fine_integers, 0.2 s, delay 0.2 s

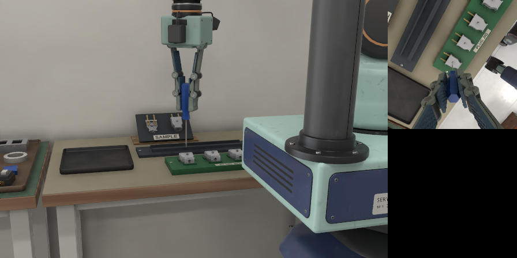R 421 172 1004, 1 -1 -100, -69 -72 0, 17. Base. Camera -486 393 1179, 94 -24 -25, -25 -97 1
42060,17231,100417,29104,-11701,135,1749,0,0,0

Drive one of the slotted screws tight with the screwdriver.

42263,17111,99402,30393,-7480,-142,0,0,-2,0
